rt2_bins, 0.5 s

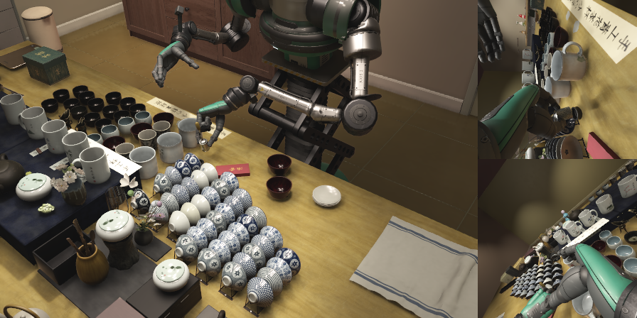R 438 -155 249, 31 92 -24, 93 -34 -11, 96, tips 15 -12 123, 21 106 124, 4 106 125, -13 107 122, -28 104 102. L 478 -6 80, 61 22 -77, -33 94 0, 10, tips 15 -31 124, 15 -66 125, 6 -45 63, -10 -42 56, -22 -42 51. Camera 1222 896 920, -55 -56 -62, -70 72 -3

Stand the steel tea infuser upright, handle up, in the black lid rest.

0 128 128 128 128 128 128 0 128 128 128 128 128 128 128 128 128 128 128 128 128 128 128 131 128 124 128 128 128 255 128 128 128 128 128 128 128 128 128 128 128 128 128 128 128
